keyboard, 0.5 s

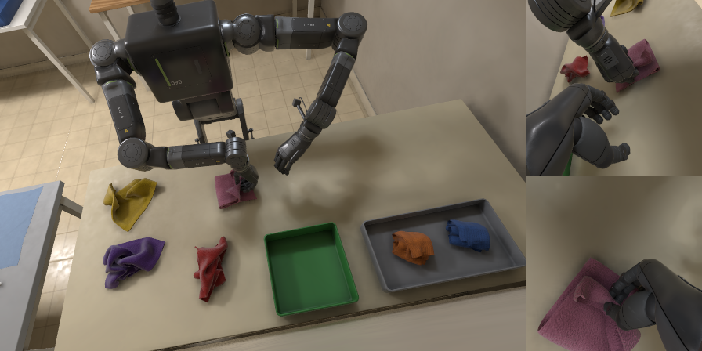R -182 878 471, -55 82 -16, 78 58 23, 3, tips 18 42 123, 20 60 126, 4 59 125, -13 52 122, -28 55 109. L 11 793 501, 0 100 0, 87 0 49, 46, tips 15 -16 124, 21 -77 125, 4 -78 125, -12 -78 122, -28 -80 110. Base. Camera 910, -9 87 49, 99 10 0

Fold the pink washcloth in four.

R> a2 r1 w3 q2 l1 z19 thumb -4 -42 15 index 0 27 8 middle 0 19 4 ring 0 15 0 little -1 15 0
